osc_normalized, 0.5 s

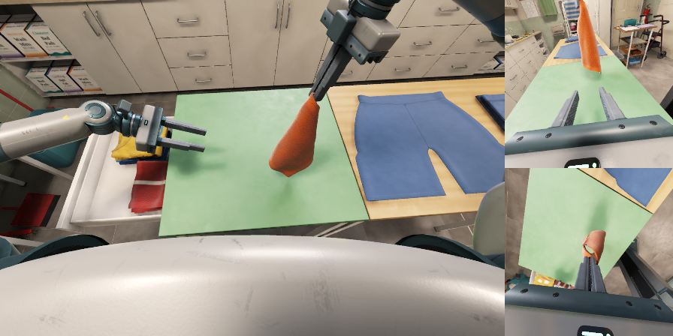R 472 -148 1144, -3 18 -98, -93 -37 -4, 3. L 466 158 970, 3 -91 -42, -100 -4 0, 50. Base. Head 0 63. Camera 118 1 1468, 45 0 -89, 0 -100 0

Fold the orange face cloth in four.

[0.075, 0.139, 0.170, -0.147, 0.005, -0.249, 0.95, 0.000, 0.000, 0.000, 0.000, 0.000, 0.000, 0.22, 0.000, 0.000, 0.000, 0.000, 0.000]
